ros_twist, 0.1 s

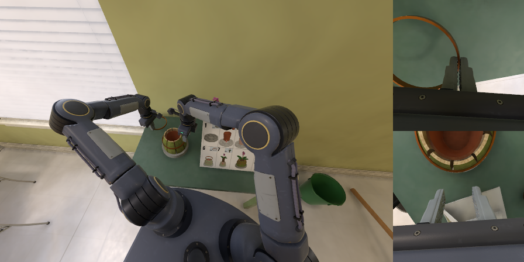R 398 217 166, 0 9 -100, 100 -1 0, 40. L 443 486 64, 1 0 -100, -100 5 -1, 3. Base. Camera 43 29 736, 57 21 -80, 35 -94 0

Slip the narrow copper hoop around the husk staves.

right_twist: {linear: {x: -0.004, y: 0.000, z: 0.002}, angular: {x: 0.00, y: 0.00, z: 0.00}}
right_gripper: {position: 0.040}
left_twist: {linear: {x: -0.209, y: 0.013, z: 0.081}, angular: {x: -0.06, y: 0.06, z: -0.47}}
left_gripper: {position: 0.000}
cmd_vel: {linear: {x: 0.000, y: 0.000}, angular: {z: 0.00}}
